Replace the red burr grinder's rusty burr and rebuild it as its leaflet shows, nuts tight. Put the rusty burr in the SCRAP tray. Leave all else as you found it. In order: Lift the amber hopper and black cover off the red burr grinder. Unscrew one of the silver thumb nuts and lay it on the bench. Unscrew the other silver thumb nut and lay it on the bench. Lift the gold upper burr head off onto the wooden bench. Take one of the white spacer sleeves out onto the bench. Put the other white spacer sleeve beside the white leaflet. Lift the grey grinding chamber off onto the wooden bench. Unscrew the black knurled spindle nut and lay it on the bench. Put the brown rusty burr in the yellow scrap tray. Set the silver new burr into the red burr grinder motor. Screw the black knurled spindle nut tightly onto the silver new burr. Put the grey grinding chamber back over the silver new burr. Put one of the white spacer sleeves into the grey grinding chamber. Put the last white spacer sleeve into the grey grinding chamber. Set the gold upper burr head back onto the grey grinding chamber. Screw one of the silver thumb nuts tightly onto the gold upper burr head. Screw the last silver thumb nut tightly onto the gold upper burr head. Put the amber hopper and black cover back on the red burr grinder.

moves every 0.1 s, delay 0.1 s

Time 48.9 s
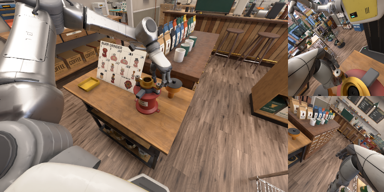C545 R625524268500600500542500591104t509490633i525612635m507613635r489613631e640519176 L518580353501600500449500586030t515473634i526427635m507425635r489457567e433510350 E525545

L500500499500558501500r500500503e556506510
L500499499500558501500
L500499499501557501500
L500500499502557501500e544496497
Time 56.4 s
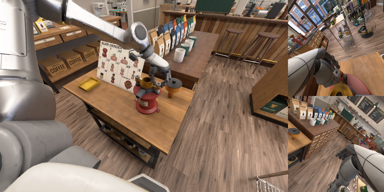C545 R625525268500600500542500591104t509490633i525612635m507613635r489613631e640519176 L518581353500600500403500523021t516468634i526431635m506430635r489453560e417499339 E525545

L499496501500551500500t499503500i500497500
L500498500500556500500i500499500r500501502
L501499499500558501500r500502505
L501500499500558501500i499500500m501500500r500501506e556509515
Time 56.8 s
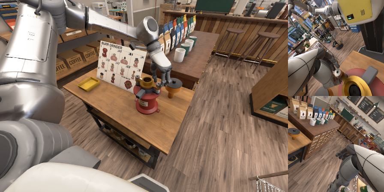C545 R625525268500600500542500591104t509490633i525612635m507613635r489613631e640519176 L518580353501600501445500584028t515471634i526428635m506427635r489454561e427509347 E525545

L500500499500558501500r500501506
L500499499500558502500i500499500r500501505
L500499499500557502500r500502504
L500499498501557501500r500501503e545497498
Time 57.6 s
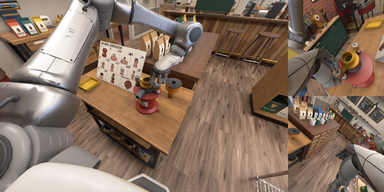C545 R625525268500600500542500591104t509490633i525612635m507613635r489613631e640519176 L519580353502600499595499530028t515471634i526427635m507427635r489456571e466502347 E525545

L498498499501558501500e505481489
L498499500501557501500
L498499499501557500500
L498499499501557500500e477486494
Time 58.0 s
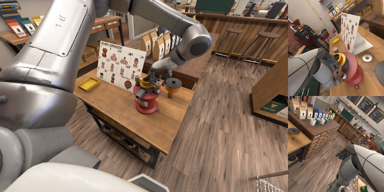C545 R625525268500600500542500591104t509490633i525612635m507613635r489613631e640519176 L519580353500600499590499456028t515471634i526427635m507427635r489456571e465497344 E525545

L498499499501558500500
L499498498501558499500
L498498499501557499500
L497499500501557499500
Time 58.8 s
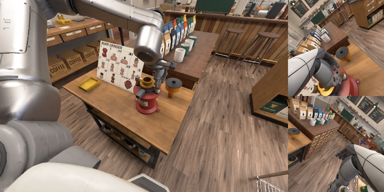C545 R625524268500600500542500591104t509490633i525612635m507613635r489613631e640519176 L519580352498600500434498425028t515471634i526427635m507427635r489456571e420501342 E525545

L498505501499538498500
L499504500499523498500
hold
L499500499
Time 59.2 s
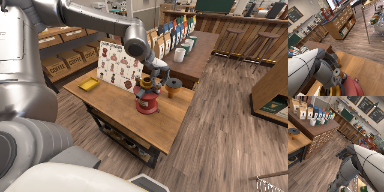C545 R625525268500600500542500591104t509490633i525612635m507613635r489613631e640519176 L518582352499600500411499454028t515471634i526427635m507427635r489456571e413507341 E525545

hold
Lm500501500
Lt500497500i500504500m500504500
Lm500505500
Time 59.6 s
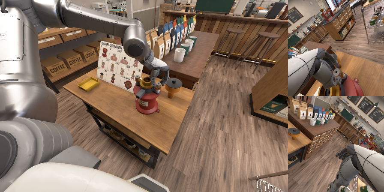C545 R625525268500600500542500591104t509490633i525612635m507613635r489613631e640519176 L518582352499600500412499453028t515471634i526427635m507428635r489456571e413507342 E525545

Lt500497501i500504500m500505500
Lt500497501i500505500m500501500
Lt500497500m500499500
Lt500497499i499501500m500503499
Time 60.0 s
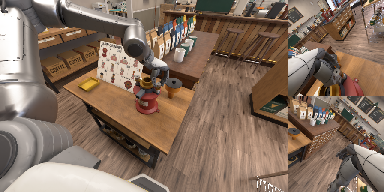C545 R625525268500600500542500591104t509490633i525612635m507613635r489613631e640519176 L518582352500600500412500453020t515468635i526432636m507430636r489456571e412507342 E525545

Lt501484495i498507498m499510497r500500498
Lt502477492i498511496m499513495r500500497
L499499499500490500500t502478493r500500497
L499499499500477500500t502478492i498512496m500512495r500500497
L499499499500464500500t502477492m500513495r500500497
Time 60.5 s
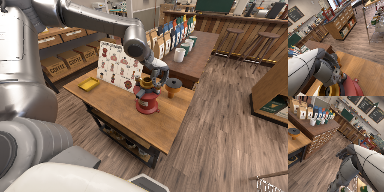C545 R625525268500600500542500591104t509490633i525612635m507613635r489613631e640519176 L518582352500600500414499448017t516466634i526433635m506432635r489456568e413506341 E525545

L500499499500452500500t502475490i497513495m500514494r500500497e544476504
L500499499501447501500t502473490i497515495m499515494r500499497
L500499499501446501500t502473490i498514495r500499497
L500499499501446501500t502474490m499514494r500499497e563488504
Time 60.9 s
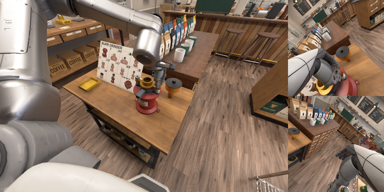C545 R625525268500600500542500591104t509490633i525612635m507613635r489613631e640519176 L519582352501600499474499404017t516466634i525433635m506433635r489456564e435497344 E525545

L500499499501445502500t502475491i498512496m500512495r500499497
L500499500500446502500t501477492i498511496
L500499500500446501500t501479492m500511495r500499499e546505502
L499500500500445501500t501480493i498510497m500510496
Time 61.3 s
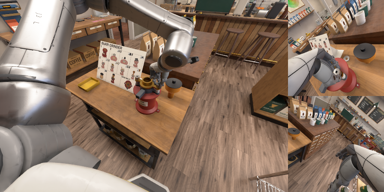C545 R625525268500600500542500591104t509490633i525612635m507613635r489613631e640519176 L519582353501600499553499415017t516466634i526434635m506433635r489454561e457496344 E525545

L499500499500446501500t501480493i498509497e533509501
L499500500500446501500t501480493e527504498
L499500500500446500500t500480494i498510497
L499499500500446500500t500479493e508515506
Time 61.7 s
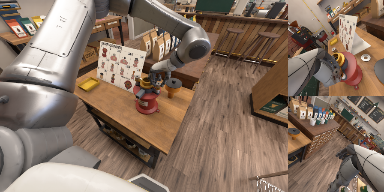C545 R625525268500600500542500591104t509490633i525612635m507613635r489613631e640519176 L519582353500600500596500471017t516466634i526433635m506433635r489454561e466497344 E525545

L499500500499446500500t500479493i498511496m500511495
L499499500499446499500t500479493
L498498500500446499500t500480493e483512509
L498497500500446499500t500479493
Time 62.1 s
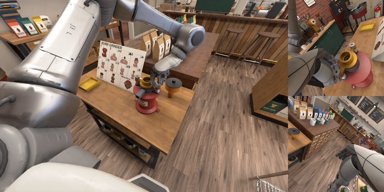C545 R625524268500600500542500591104t509490633i525612635m507613635r489613631e640519176 L519581353500600500587500550017t516466634i526433635m506433635r489454561e465503347 E525545

L498496500499446499500t500478492
L498496500499454499500t500478492
L498497500499464499500t500478492
L499497499499479499500t500478492
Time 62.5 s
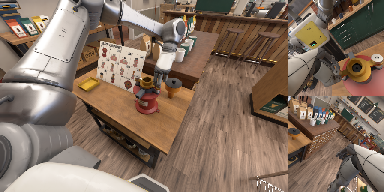C545 R625525268500600500542500591104t509490633i525612635m507613635r489613631e640519176 L518580353499600501528500596017t516466634i526433635m506433635r489454561e454506350 E525545

L499498499t500478492m500512495
L499499499500499499500t500478492
Lt500478492
Lt500478492
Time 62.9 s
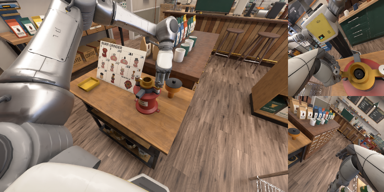C545 R625525268500600500542500591104t509490633i525612635m507613635r489613631e640519176 L518580353500600500510500600017t516466634i526433635m507433635r489454561e449506350 E525545

L498494500t500478492
L499488500500503500500t500478492
L507488501500514500500t500477492
L517491502500527500500t499477492i498511496
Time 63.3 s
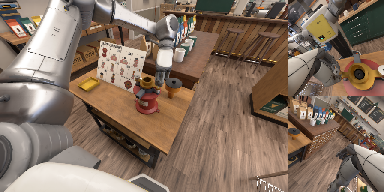C545 R625524268500600500542500591104t509490633i525612635m507613635r489613631e640519176 L519577353500600500514500599017t516466634i526433635m507433635r489454561e452505349 E525545

L527494503501540500500t499477492
L534497504501550500500t499477492
L535505504501554500500t499477492e567505487
L533514504501554501500t499477492e562499480
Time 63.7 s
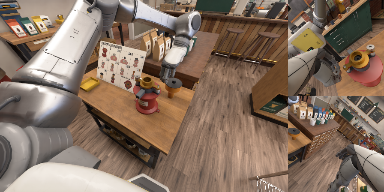C545 R625525268500600500542500591104t509490633i525612635m507613635r489613631e640519176 L529575355501600500563500578017t516466634i526434635m507433635r489454561e470507348 E525545

L526529503501554501500t499477492e552500480
L520544502502553500500t499477492e537507487
L512555502502547500500t499477492e523515495
L505559501501539500500t499477492e516519500
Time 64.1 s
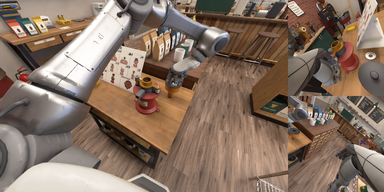C545 R624525268500600500542500591104t509490633i525612635m507613635r489613631e639519176 L542591357500600499600500500017t516466634i526434635m507433635r489454561e492510341 E525545

L500562500501534499500t499477492e510526505
L499562499501532499500t499477492e507529507
L499555498501528499500t499477492
L499546498501523499500t499477492
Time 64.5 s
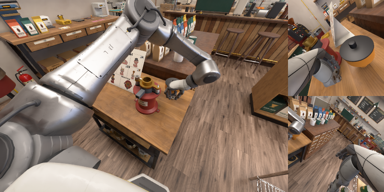C545 R624525268500600500542500591104t509490633i525612635m507613635r489613631e639519176 L543615357500600500590500456017t516466634i526434635m507433635r489454561e495518343 E525545

L499534498501514500500t499477492
L499521499500505500500t499477492
L498510500t499477492
Lt499477492
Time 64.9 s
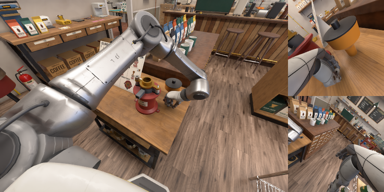C545 R624525268500600500542500591104t509490633i525612635m507613635r489613631e639519176 L543630357500600500578500437017t516466634i526434635m507433635r489454561e498526344 E525545

Lt499477492
Lt499477492
Lt498477492
Lt498477492
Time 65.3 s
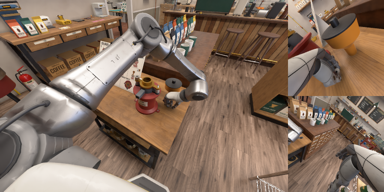C545 R624525268500600500542500591104t509490633i525612635m507613635r489613631e640519176 L543631357500600500578500437017t516466634i526434635m507433635r489454561e498527344 E525545

Lt499486496i499507498m500507497
Lt500498500i500501500m500501500
Lt500501500i500499500m500499500
hold
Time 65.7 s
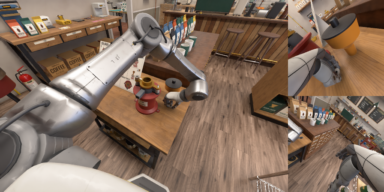C545 R624525268500600500542500591104t509490633i525612635m507613635r489613631e640519176 L543631357500600500578500437019t516468634i527433635m507432636r489454561e497527344 E525545

Li500499500m500499500
Lt500500499i500499500m500499500
L499499499t499503500i500496500m500496500
Lt499504500i500496500m500495500
L499496500r500500501
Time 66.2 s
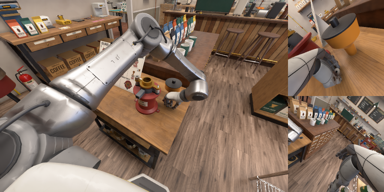C545 R624525268500600500542500591104t509490633i525612635m507613635r489613631e640519176 L543631357500600500578500437026t515471634i527429635m507428636r489454561e498527344 E525545

L499489500i499499500r500502505
L499477499500502500500i499499500r500501506
L498462499500507500500r500501506
L499449500501511499500r500501506
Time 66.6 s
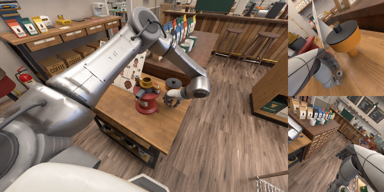C545 R624525268500600500542500591104t509490633i525612635m507613635r489613631e639519176 L543624357500600500576500435030t515472634i526427635m507426636r489455566e496523344 E525545

L499442500500513500500
L497440500500514501500
L493440501500517500500e472457490
L486442503500521500500
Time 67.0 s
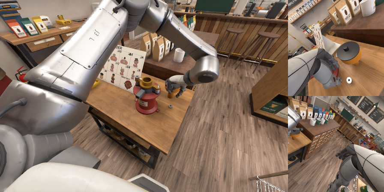C545 R624525268500600500542500591104t509490633i525612635m507613635r489613631e639519176 L542596357500600501558500419030t515473634i526427635m507426636r489456571e484500340 E525545

L477444505500526500500
L467452507499531500500
L456463510499535501500
L448475513500538501500e407494497
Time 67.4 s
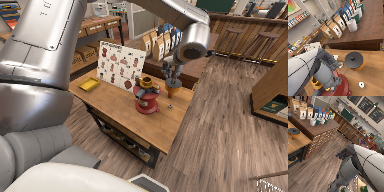C545 R624525268499600500542500591104t509490633i525612635m507613635r489613631e639519176 L532577360500600500522500402030t515473634i526427635m507426636r489456571e464488339 E525545

L443488514500539500500e401509494
L441496513500539500500e399523489
L441501513499538500500e404533483
L445503513499535500500e418536478
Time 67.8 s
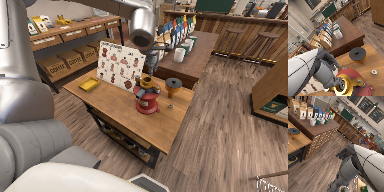C545 R625525268499600500542500591104t509490633i525612635m507613635r489613631e640519176 L508572366500600500464500407030t515473634i526427635m507426636r489456571e421491336 E525545

L456506511500529500500
L470510508500522500500
L485516504499513499500
L495520501499505499500
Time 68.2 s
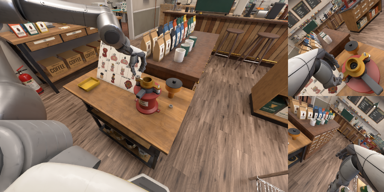C545 R625524268500600500542500591104t509490633i525612635m507613635r489613631e641519176 L492575370500600501430500428030t515473634i526427635m507426636r489456571e394504327 E525545

L499520500499501500500
L500514499
L499507499500500500500
L499501499
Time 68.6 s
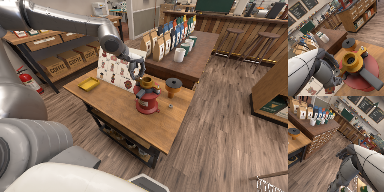C545 R625525268500600500542500591104t509490633i525612635m507613635r489613631e640519176 L491583370500600500428500430030t515473634i526427635m507426636r489456571e393508328 E525545

hold
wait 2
Lt500499500m500502500
Lt501496500i500504500m500505500
Lm500506500
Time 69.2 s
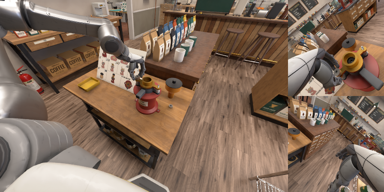C545 R625525268500600500542500591104t509490633i525612635m507613635r489613631e640519176 L491583370500600500428500430030t515472634i526427635m507426636r489456571e393508329 E525545

Lt501496500i500505500m500506499
Lt501497500i500505500m500506499
Lt501497500i500505500m500501499
Lt501491498i499504499m500505498
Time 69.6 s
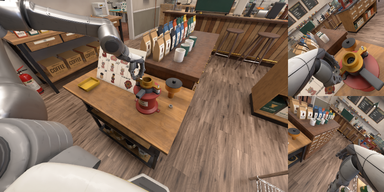C545 R625525268500600500542500591104t509490633i525612635m507613635r489613631e640519176 L491583370500600500428500430020t515468634i526432636m507432636r489456571e393508329 E525545

Lt502478492i498509496m499511495r500500497
L499500499500499500500t503473490i498512495m499514494
L499500498500489500500t502478492i498511496m499512495r500500497
L500499498500476500500t502478492i498512496m500513495r500500497e516486505
L500499499500463500500t502475491i498514496m500515494r500500497
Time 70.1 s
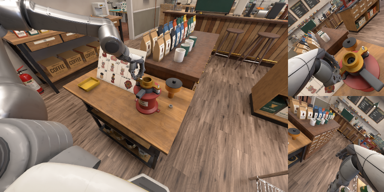C545 R625524268500600500542500591104t509490633i525612635m507613635r489613631e640519176 L491583370500600500433500426017t516465633i526432635m506433635r489456568e394507329 E525545

L500499499500453501500t503472489i498516495m500516493r500500497
L501499499500447501500t503468487i497517494m499518492r500499497e553478521
L501499499501444501500t503468487r500499497
L501499500501442501500t503468486r500499497e564485521
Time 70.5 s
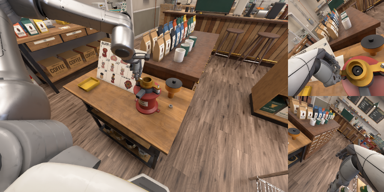C545 R625525268500600500542500591104t509490633i525612635m507613635r489613631e640519176 L491583370501600499493499400016t516466634i527433635m507433635r489456564e409499335 E525545

L501499500500442501500t503468486m499517492r500499498
L500499500500443501500t503467486
L500499500500443501500t503467486r500498499e547506514
L500499500499442501500t503467486
